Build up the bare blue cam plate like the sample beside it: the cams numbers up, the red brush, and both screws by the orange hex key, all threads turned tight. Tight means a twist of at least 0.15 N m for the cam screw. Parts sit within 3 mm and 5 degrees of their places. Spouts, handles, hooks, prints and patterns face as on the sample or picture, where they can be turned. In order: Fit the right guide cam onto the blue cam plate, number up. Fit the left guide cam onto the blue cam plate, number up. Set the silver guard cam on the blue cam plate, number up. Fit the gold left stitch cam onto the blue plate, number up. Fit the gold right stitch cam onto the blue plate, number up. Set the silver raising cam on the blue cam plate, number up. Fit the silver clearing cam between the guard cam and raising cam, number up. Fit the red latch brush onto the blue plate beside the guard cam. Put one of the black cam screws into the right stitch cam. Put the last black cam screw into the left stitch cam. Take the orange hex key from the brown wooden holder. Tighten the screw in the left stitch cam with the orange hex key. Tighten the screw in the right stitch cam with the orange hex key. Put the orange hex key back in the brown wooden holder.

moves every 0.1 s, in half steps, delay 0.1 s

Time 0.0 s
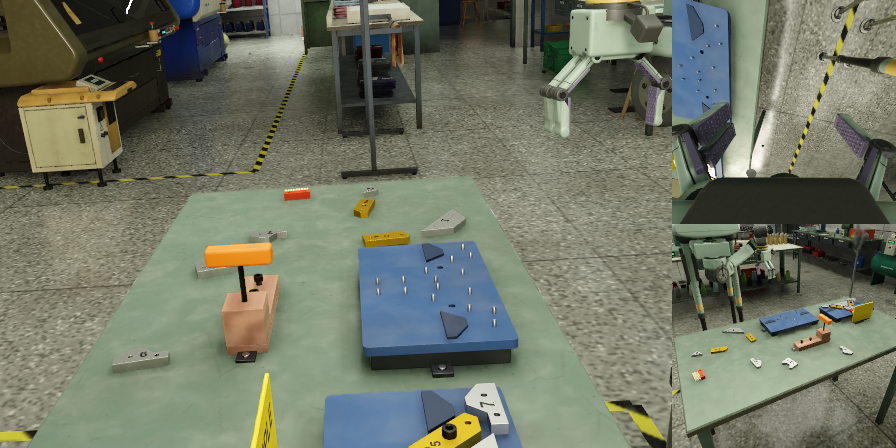C520 R584559473498600495598502519120e666529453

hold
E510503
E535509
E564517
E582521
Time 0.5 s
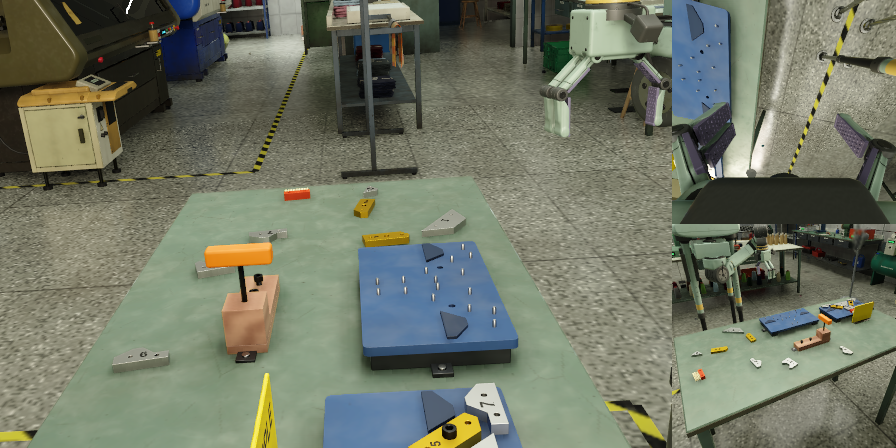C520 R584559473498600495598502519120e666529453

E578520
E552513
hold
hold
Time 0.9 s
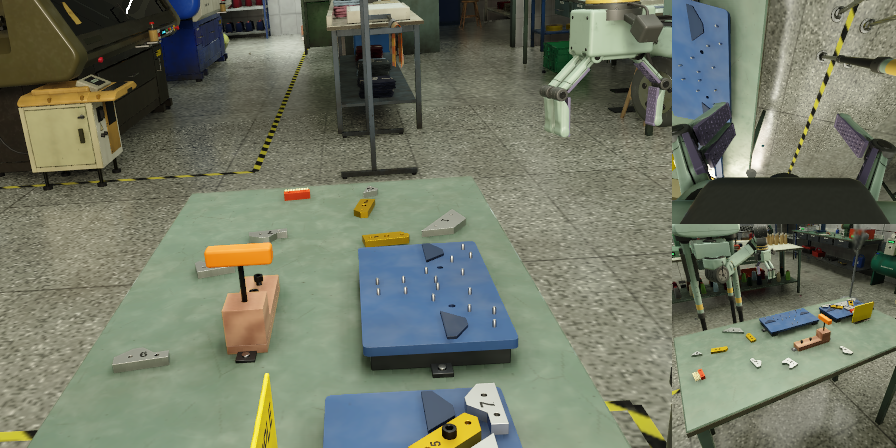C520 R584559473498600495598502519120e666529453

hold
hold
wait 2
R486498506500502500460e494478507
R470494512500504500460e476468504
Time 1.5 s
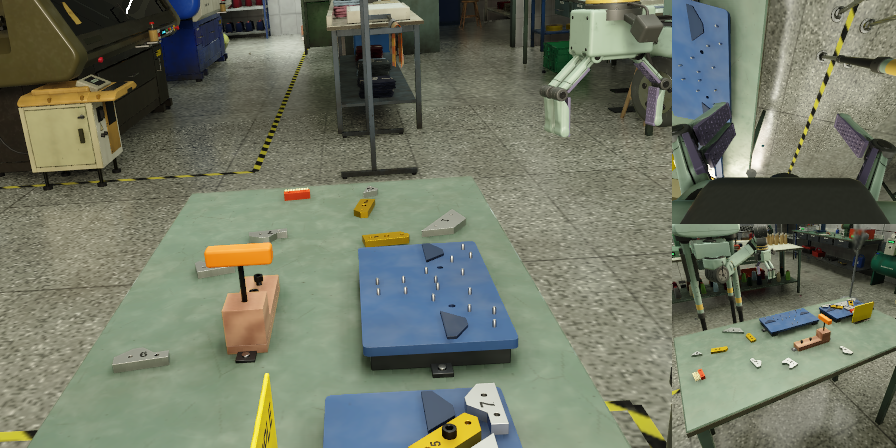C520 R584559473498600495598502519120e666529453

R446492524500512500460e441476490
R420494536500522500460e405490476
R395498548495532505460e386488479
R383502557490538512460e383486488
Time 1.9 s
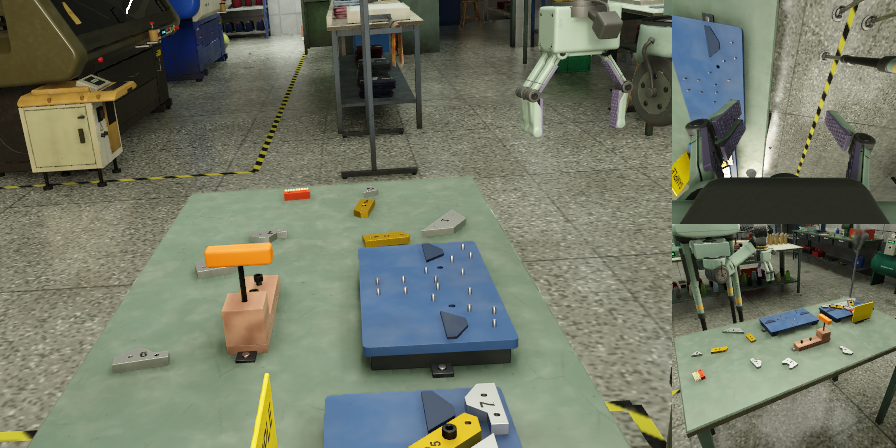C520 R572558478498600496599502510097e654524452

R379506562488544520468e391490495
R379510562487546525500e401500499
R379516562487550523500e403506504
R381520562488552520500e402510510
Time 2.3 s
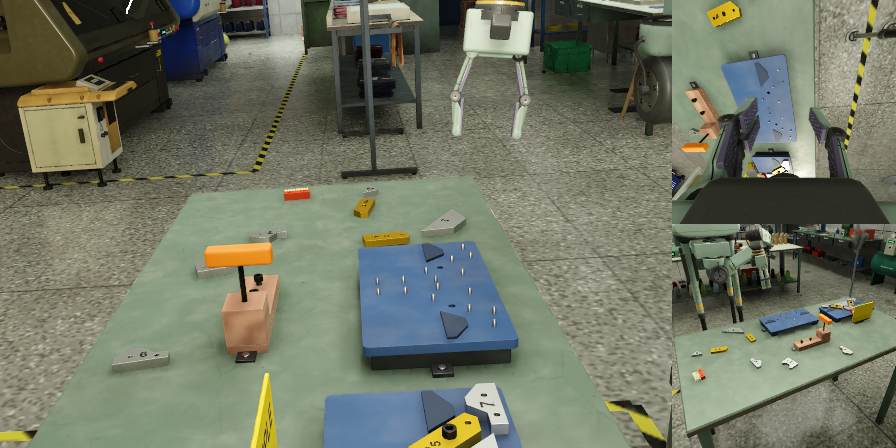C520 R546559492484598490597513478060e629522450

R380524564489552516500e399514513
R382526565490554512500e397518521
R382532565492556508500e397522527
R382536565490554506500e397526536
